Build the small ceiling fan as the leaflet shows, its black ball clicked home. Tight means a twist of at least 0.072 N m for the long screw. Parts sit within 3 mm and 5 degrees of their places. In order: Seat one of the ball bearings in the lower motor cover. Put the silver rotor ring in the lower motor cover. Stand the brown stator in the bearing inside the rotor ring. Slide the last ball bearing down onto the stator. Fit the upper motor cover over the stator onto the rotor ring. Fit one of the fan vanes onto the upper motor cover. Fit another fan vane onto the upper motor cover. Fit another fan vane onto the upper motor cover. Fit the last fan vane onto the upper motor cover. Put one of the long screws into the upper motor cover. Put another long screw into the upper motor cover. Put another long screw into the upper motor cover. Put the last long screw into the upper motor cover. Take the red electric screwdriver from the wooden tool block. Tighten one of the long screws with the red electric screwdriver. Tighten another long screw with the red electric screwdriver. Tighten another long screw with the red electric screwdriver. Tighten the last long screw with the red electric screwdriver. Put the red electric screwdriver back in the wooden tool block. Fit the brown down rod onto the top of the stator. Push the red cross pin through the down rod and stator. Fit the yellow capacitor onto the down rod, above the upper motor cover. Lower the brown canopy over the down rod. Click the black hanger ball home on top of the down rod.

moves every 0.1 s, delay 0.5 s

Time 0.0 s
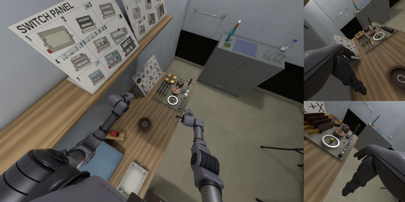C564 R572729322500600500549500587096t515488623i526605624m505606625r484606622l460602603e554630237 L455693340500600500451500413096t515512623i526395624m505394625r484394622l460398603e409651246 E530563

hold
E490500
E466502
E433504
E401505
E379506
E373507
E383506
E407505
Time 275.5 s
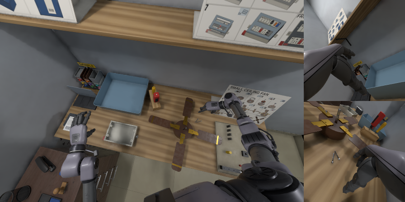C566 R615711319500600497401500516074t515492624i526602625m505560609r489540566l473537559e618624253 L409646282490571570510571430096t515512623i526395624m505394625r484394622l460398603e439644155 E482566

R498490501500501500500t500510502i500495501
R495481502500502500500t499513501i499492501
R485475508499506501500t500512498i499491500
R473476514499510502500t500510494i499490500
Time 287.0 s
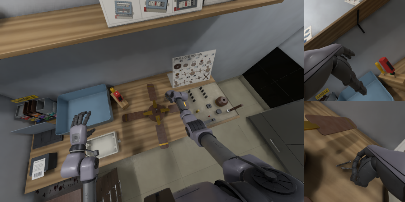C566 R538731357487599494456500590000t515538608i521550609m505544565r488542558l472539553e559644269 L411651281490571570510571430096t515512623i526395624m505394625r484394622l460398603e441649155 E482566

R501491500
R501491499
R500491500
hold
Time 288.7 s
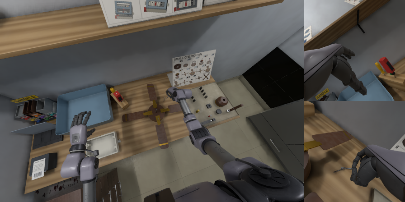C566 R539715356484599498452494587000t515539608i521550610m505544567r488541560l473539554e566650258 L411651281490571570510571430096t515512623i526395624m505394625r484394622l460398603e441649154 E482566

R506483487511490511500
R507482486512490511500m500500501
R507483486512491511500
R506483486511491511500
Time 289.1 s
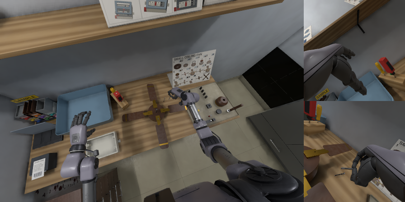C566 R541705350470595512443472577000t515539608i521550610m505544566r488542559l473539553e580652248 L411651281490571570510571430096t515512623i526395624m505394625r484394622l460398603e441649154 E482566

R506483487511490511500
R506482487512490511500
R506483488512491510500
R506484488511491510500
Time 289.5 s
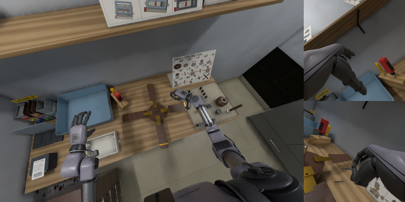C566 R543697345454586522438452562000t515539608i521550610m505544566r488542558l473539553e595649243 L411651281490571570510571430096t515512623i526395624m505394625r484394622l460398603e441649154 E482566

R506485490510491510500
R505488492508493508500
R503492495506495505500
R501496497503497503500
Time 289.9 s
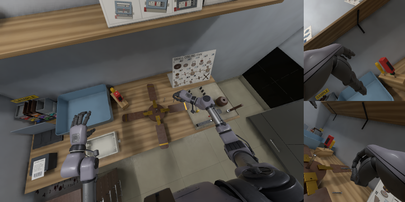C566 R544689339439574528440433543000t515539608i521550610m505544566r488542558l473539553e606643243 L411651281490571570510571430096t515512623i526395624m505394625r484394622l460398603e441649154 E482566

Ri500497498m500500499
R500500500t501503499m500501500r500500501l500500501
Rm500500501
R500500500501500500500
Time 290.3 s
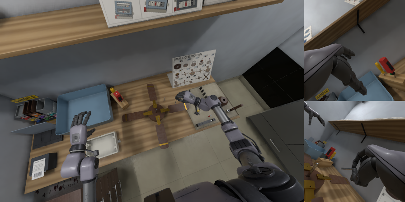C566 R546682334427561530445420525000t515539608i521550610m505544567r488542558l473539553e610639245 L411651281490571570510571430096t515512623i526395624m505394625r484394622l460398603e441649155 E482566

R496501499503500498500r500499501
R492503497506499496500
R487505495511499494500
R484506494514498492500
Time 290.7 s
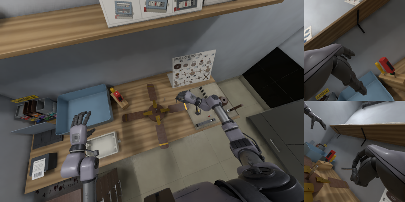C566 R547681333424558530446418522000t515539608i521550610m505544566r488542558l473539553e610639245 L411651281490571570510571430096t515512623i526395624m505394625r484394622l460398603e441649155 E482566

R482506493515498491500
R482506493515498491500
R482507493515498491500
R482507493515498491500
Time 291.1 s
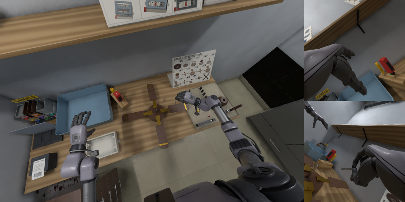C566 R545681333426558533444419517000t515539608i521550610m505544567r488541560l473539554e610640245 L411651281490571570510571430096t515512623i526395624m505394625r484394622l460398603e441649155 E482566

R482507493515498491500
R482508493515498491500
R482511494515498491500
R482517494515498491500
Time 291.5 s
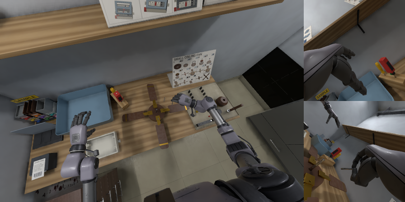C566 R538684331432559544434425498000t515539608i521550610m505544567r488541560l473539554e607643241 L411651281490571570510571430096t515512623i526395624m505394625r484394622l460398603e441649155 E482566

R484527494513499492500
R487535495510499493500
R492534497506499495500
R497525499t501504498
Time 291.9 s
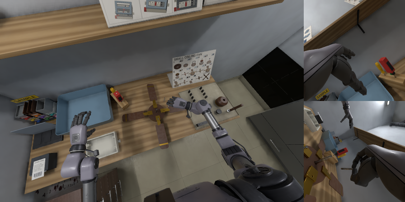C566 R530687328438556555425437480000t515539608i521550610m505544567r488541560l473539554e601647237 L411651281490571570510571430096t515512623i526395624m505394625r484394622l460398603e441649155 E482566

R501514500m500500499r500501499
Rt501503498i500498499
Rm500500501
Rm500500501r500500501
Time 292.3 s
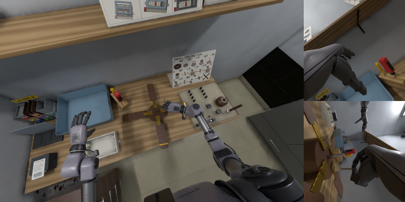C566 R524698326444552564419451468000t515539608i521550610m505544567r488541560l473539554e591652234 L411651281490571570510571430096t515512623i526395624m505394625r484394622l460398603e441649155 E482566

R500500500
R500501499
R500502499
R500503499
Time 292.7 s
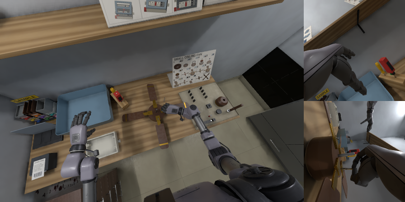C566 R523705326444551565418453466000t515539608i521550610m505544567r488542559l473539554e588653236 L411651281490571570510571430096t515512623i526395624m505394625r484394622l460398603e441649155 E482566

R500503500
R500503501
R500503501
R500502500
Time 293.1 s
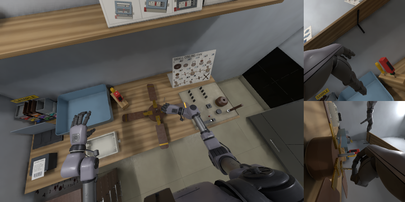C566 R523705326444552565418453467000t515538608i521550610m505544568r488542560l473539554e588653235 L411651281490571570510571430096t515512623i526395624m505394625r484394622l460398603e441649155 E482566

R500502499
R501501498
R502499497
R503499496
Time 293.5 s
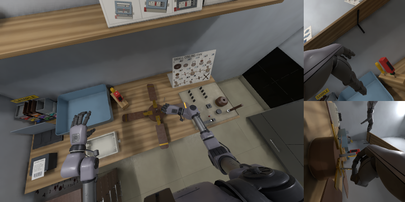C566 R523706325444552565418453467000t515538608i521550610m505544568r488542560l473539554e587653236 L411651281490571570510571430096t515512623i526395624m505394625r484394622l460398603e441649155 E482566

R502499496
R502500495
R503501495
R503502495
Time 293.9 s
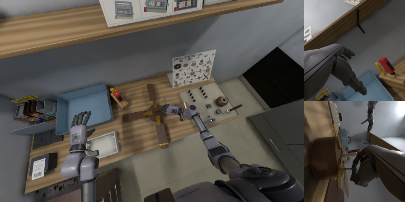C566 R523707325444551565418453467000t515538608i521550610m505544568r488542560l473539554e587653236 L411651281490571570510571430096t515512623i526395624m505394625r484394622l460398603e441649155 E482566

R502502495
R501503497
R501504499
R501504499
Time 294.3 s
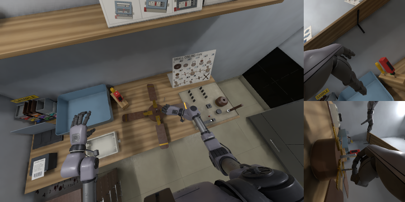C566 R524707324444551565418453467000t514538608i521550609m505544568r488542560l473539554e589653234 L411651281490571570510571430096t515512623i526395624m505394625r484394622l460398603e441649154 E482566

R501504499
R500504499
R500504500
Rt503504498l500500501
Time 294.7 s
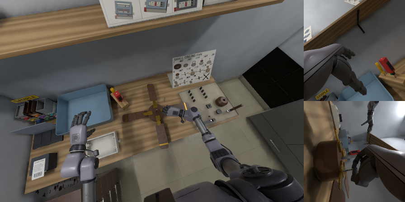C566 R525708322444551565418453467000t514538608i521550609m505544568r488542560l473539554e589653233 L411651281490571570510571430096t515512623i526395624m505394625r484394622l460398603e441649154 E482566

hold
hold
hold
hold
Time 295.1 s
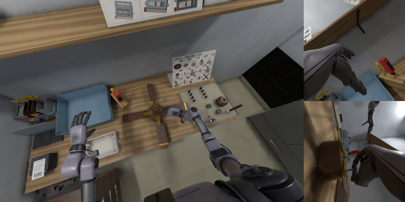C566 R525709322444551565418453467000t514538608i521550609m505544568r488542560l473539554e589653234 L411651281490571570510571430096t515512623i526395624m505394625r484394622l460398603e441649155 E482566

R501500498
hold
R501501499
Ri500497499
Rt504505497i500497498m500500499r500500499l500500499
Rt503504498i500497499
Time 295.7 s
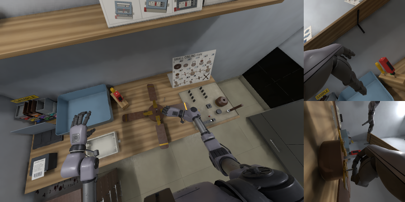C566 R525710322444551565418453467000t514538609i521550610m505544568r488542560l473539555e588653234 L411651281490571570510571430096t515512623i526395624m505394625r484394622l460398603e441649154 E482566

Rt501501499i500499499
Rt500499500i500501500m500500501r500500501l500500501
Rm500500501r500500501l500500501
Rt500499500i500501500
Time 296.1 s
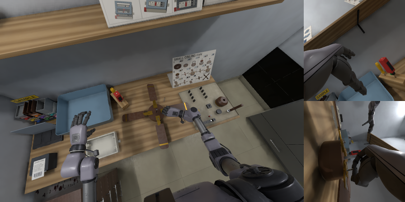C566 R525710322444551565418453467000t514538609i521550610m505544567r488542560l473539554e588653234 L411651281490571570510571430096t515512623i526395624m505394625r484394622l460398603e441649154 E482566

Rt500499500i500502500
Rt500497500i500504500
Rt501494500i501509500m500500502r500499502l500499502
Rt501492500i501510500m500500504r500499504l500499503
Rt502495500m500500505r500499504l500499503
